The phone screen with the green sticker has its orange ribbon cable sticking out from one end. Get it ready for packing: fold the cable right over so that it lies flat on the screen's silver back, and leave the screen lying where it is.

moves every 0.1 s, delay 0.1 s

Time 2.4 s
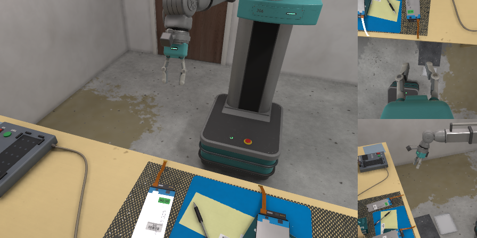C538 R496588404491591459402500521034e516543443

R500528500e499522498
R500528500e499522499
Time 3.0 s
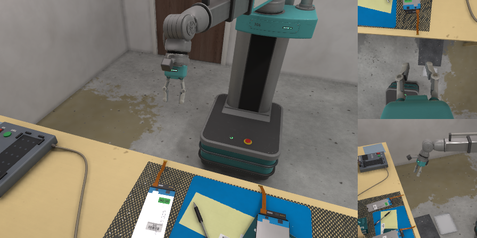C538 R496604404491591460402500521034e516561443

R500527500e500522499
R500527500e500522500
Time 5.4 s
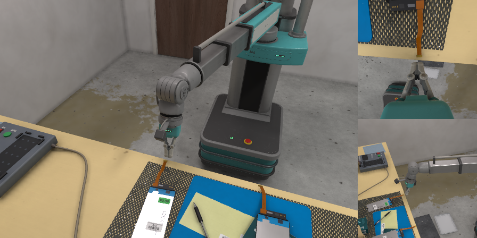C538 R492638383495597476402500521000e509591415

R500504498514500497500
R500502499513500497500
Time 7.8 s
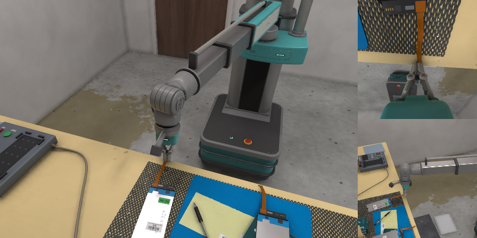C538 R492638380497599487402500521000e507589408

R500496500490500502500
R500496499490500502500
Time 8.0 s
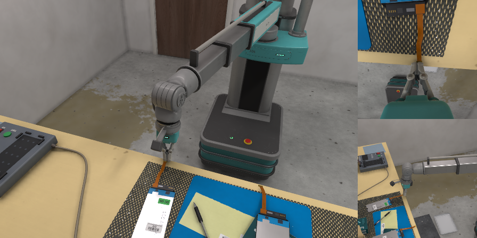C538 R492637380496598481402500521000e508589410

R500495499491500502500
R500495500492500502500
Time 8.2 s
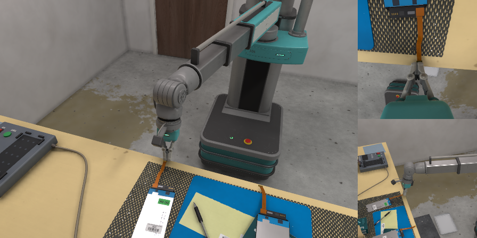C538 R492636380494596472402500521000e509589414

R501498506497500501500
R502501511503500499500
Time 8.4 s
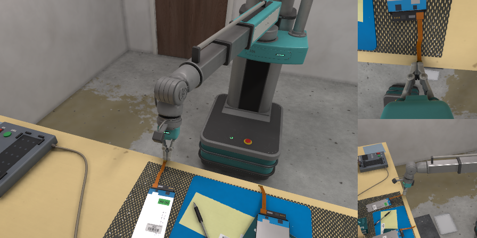C538 R492635380493594468402500521000e510589417

R502505508510500498500
R501506502516500497500
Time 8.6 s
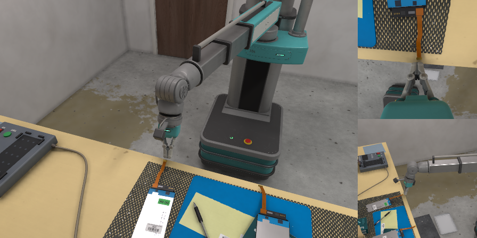C538 R492636382493595470402500521000e510589417

R500506498518500496500
R499504498518500496500
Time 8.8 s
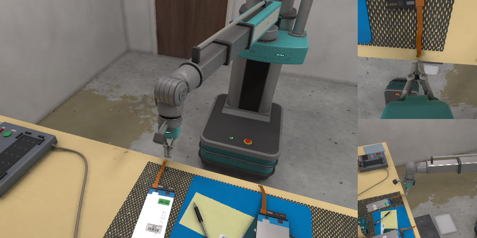C538 R492637383496599484402500521000e508589409

R499501498519500497500
R499499497517500497500
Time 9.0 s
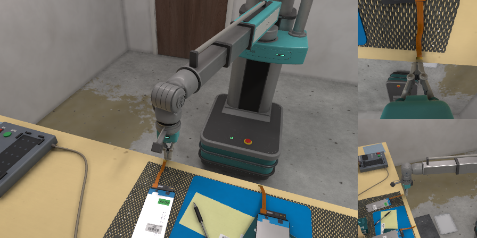C538 R492638383499600493402500521000e507589406

R499499496507500498500
R499500496496500501500
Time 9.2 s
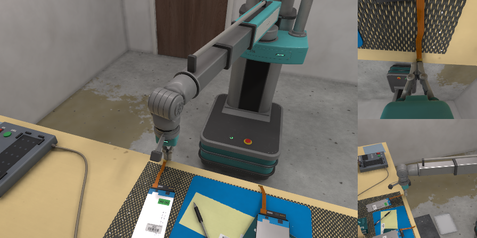C538 R492638382501600508402500521000e505589398

R500500496490500502500
R500500496489500502500
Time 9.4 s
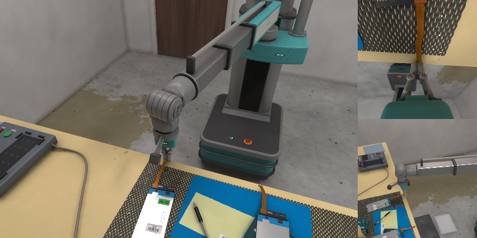C538 R492638381500600503402500521000e506589401

R499499497488500502500
R499498499487500503500
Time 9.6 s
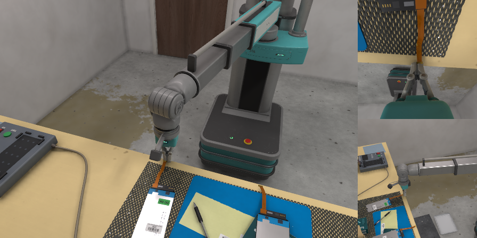C538 R492638380499600494402500521000e506589404

R500496500486500503500
R500495500485500503500
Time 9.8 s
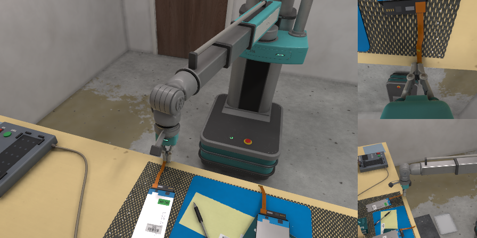C538 R491637380496599485402500521000e508589409

R500493499485500503500
R500492499485500503500
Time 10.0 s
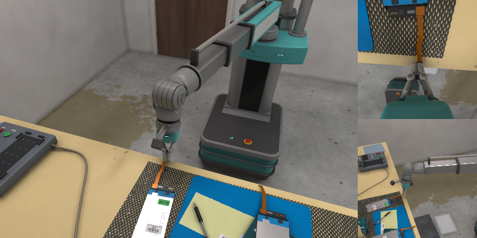C538 R491636380494596474402500521000e509589414

R500491498485500503500
R500490498486500503500
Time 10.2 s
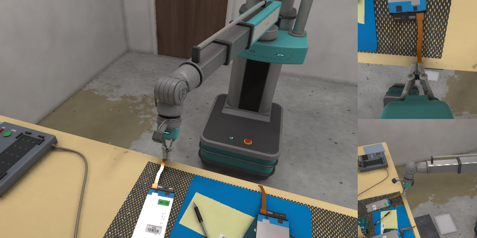C538 R491634379492593463402500521000e510589418

R499489497486500503500
R499489497487500503500
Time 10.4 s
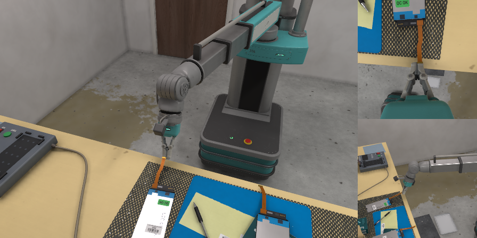C538 R491633379490589456402500521000e511589420

R499493498492500501500
R500497499497500500500
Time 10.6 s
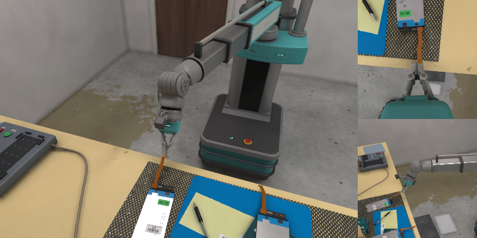C538 R491630378488584446402500521000e511589424

hold
hold
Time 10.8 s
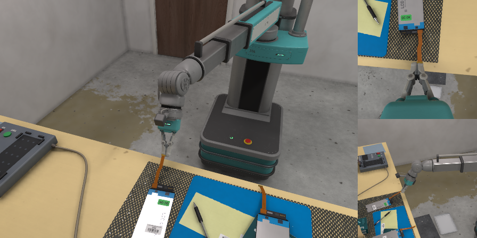C538 R491630378488583445402500521000e511589424

R498494494494500501500
R496489487489500502500
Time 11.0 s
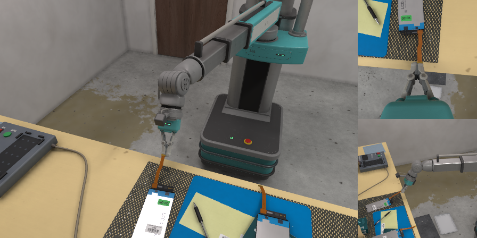C538 R491630378488583445402500521000e511589424

R495489481490500502500
R495492475493500502500
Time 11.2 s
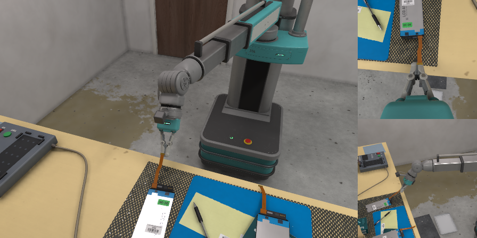C538 R490627375487578439402500521000e511589425

R495495471496500501500
R494497470497500500500
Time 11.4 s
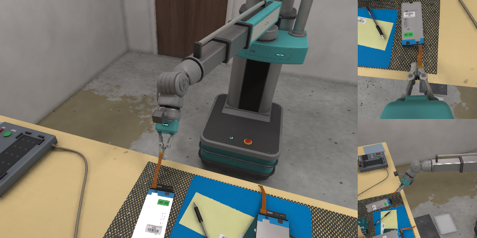C538 R489626370486575435402500521000e511589421

R493499469499500500500
R494501469501500500500
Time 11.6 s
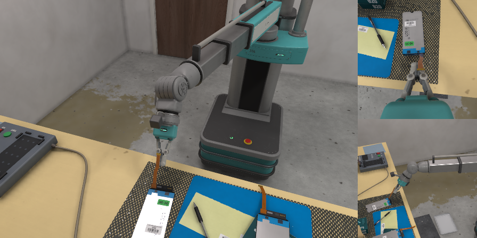C538 R488625363486573434402500521000e509589416

R495505470504500499500
R495509473508500499500
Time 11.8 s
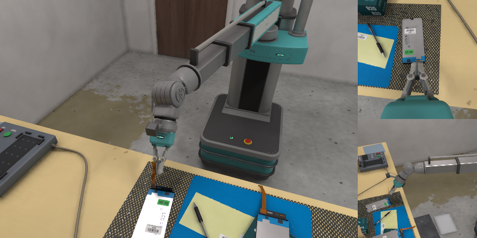C538 R486625357486574434402500521000e507589409

R495512476511500498500
R496514481513500497500
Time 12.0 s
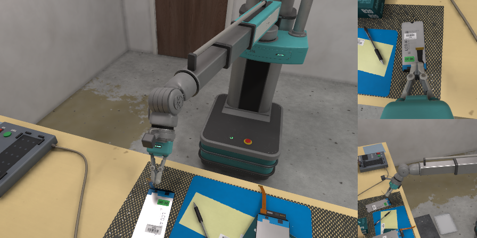C538 R485627350487578438402500521000e506589401

R497514486515500497500
R498513490517500497500
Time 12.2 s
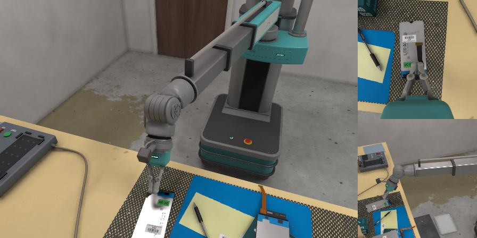C538 R484631345489585448402500521000e503589389

R499512494517500497500
R499510496516500497500
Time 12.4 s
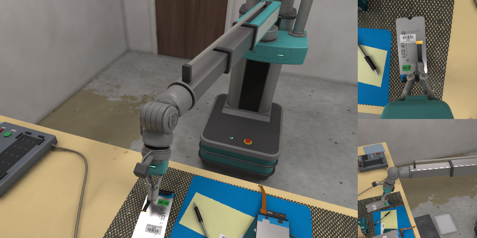C538 R484633344491590457402500521000e502589385

R500508498514500497500
R500505499513500497500
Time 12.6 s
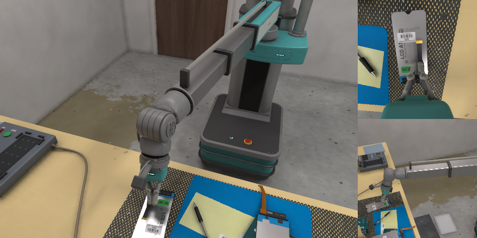C538 R483635343493594468402500521000e500589379

R500504500512500497500
R500503499511500498500
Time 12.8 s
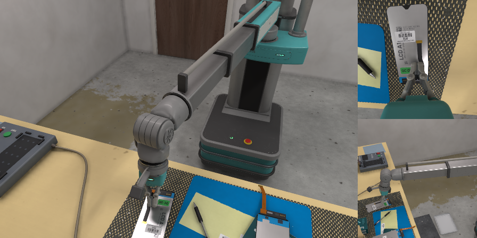C538 R483637343495597477402500521000e499589375

R500503499507500499500
R500502499
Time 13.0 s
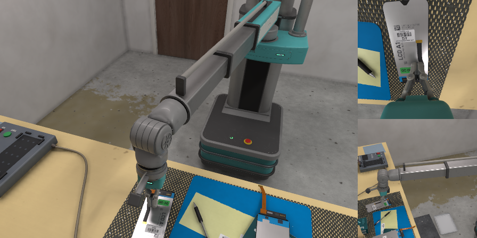C538 R483637342497599487402499521000e498589369

hold
hold
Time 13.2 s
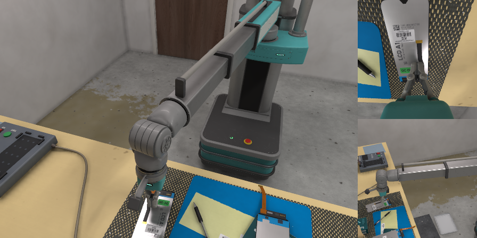C538 R483637342497599488402499521000e498589369

R500500500492500501500
R500497502485500503540
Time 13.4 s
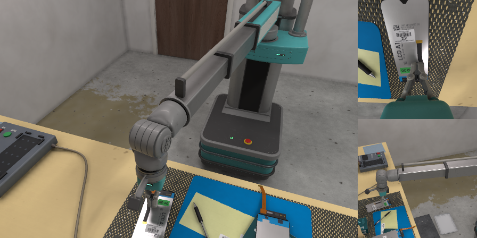C538 R483637342497599487402499521000e498589371

R501493506481500503540
R502490512481500503540
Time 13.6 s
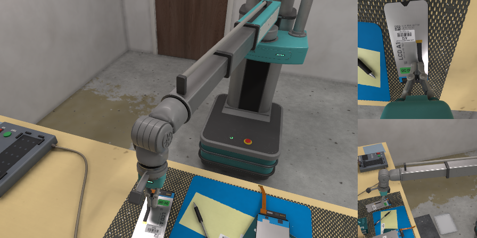C538 R484637343494596474402500521003e500589378

R504489522484500503540
R506491531488500503540
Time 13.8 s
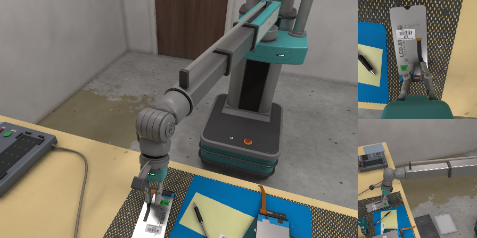C538 R484634346492592462402500521021e502589388

R508494540493500502540
R510496546496500501536
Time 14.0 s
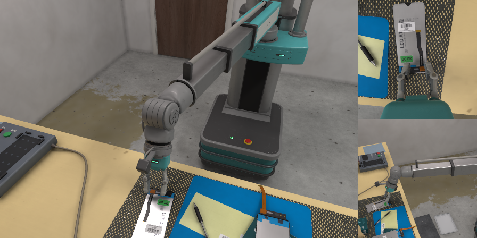C538 R485633354490589455402500521039e505589399

R510498550
R510499551
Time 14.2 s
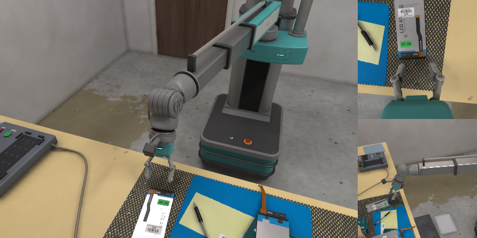C538 R487632361490588453402500521052e506589404

R510501548501500499500
R509502544502500499500
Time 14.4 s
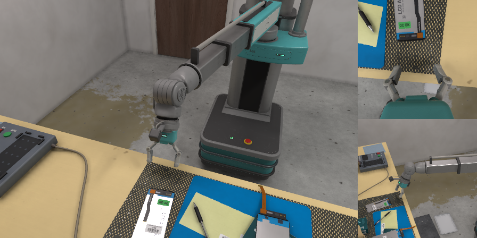C538 R490632372490588453402500521068e509589416

R506502535503500500500
R505502525503500500500
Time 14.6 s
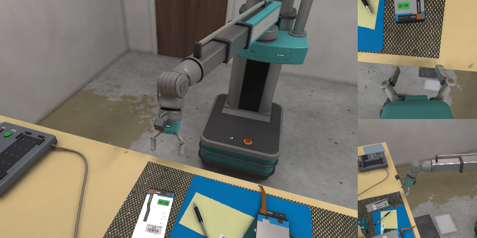C538 R492632382490588454402500521070e511589425

R503501513
hold
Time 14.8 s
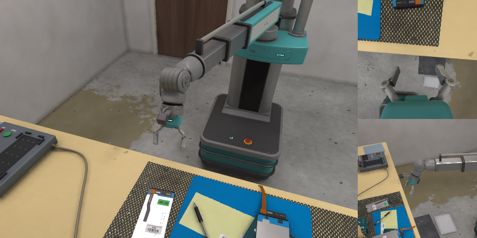C538 R493633388490589456402500521070e513589429

R500500500
hold
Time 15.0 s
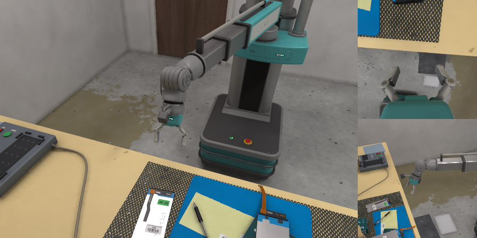C538 R493633389490589456402500521070e513589430

hold
hold
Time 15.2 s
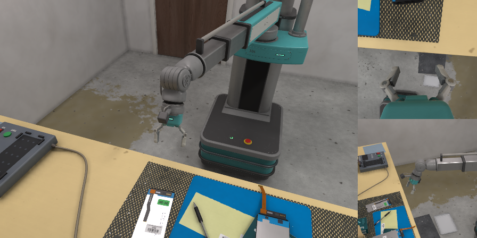C538 R493633389490589456402500521070e513589430

hold
hold
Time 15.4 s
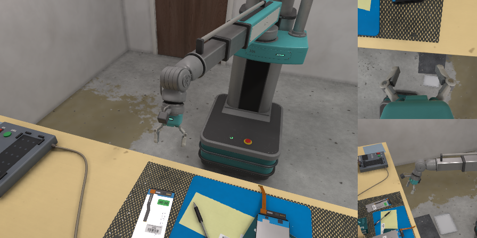C538 R493633389490589456402500521070e513589430

hold
hold
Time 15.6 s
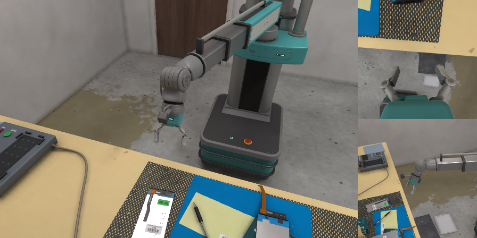C538 R493633389490589456402500521070e513589430

done
